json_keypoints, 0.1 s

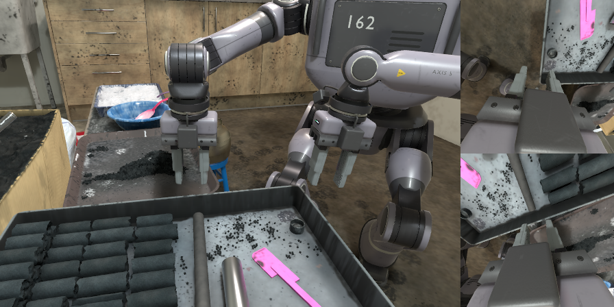R 542 -253 102, -2 0 -100, 47 -88 -1, 36. L 430 -23 108, 7 -9 -99, 53 -84 12, 42. Camera 967 39 402, -80 -40 -44, -46 89 3
{"right": {"points": [544.0, -252.7, 222.4, 529.0, -228.2, 102.5, 555.4, -277.7, 102.2]}, "left": {"points": [421.1, -11.7, 227.0, 446.0, -48.8, 111.4, 413.1, 3.4, 104.3]}}

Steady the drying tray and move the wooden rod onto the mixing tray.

{"right": {"points": [571.2, -226.4, 210.4, 555.9, -202.3, 90.5, 585.6, -249.9, 90.3]}, "left": {"points": [423.2, -17.7, 215.6, 451.6, -53.9, 100.9, 416.2, -7.3, 92.7]}}
